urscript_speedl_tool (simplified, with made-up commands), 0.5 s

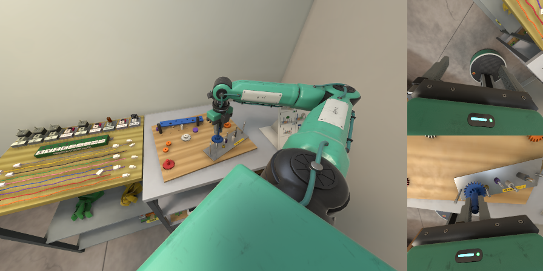R 70 435 481, 0 100 0, 80 0 60, 15. L -553 317 39, 0 100 0, 70 0 72, 110. Base. Head -46 44. Camera 584, 0 70 72, 100 0 0

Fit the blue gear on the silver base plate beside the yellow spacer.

right: speedl(in_tool([0.001, 0.000, 0.111, 0.00, 0.00, 0.00]), a=5)
right: rq_move(255)
left: speedl(in_tool([0.000, 0.000, 0.000, 0.00, 0.00, 0.00]), a=5)
left: rq_move(0)
set_base([0.000, 0.000, 0.000])
set_head([0.00, 0.00])
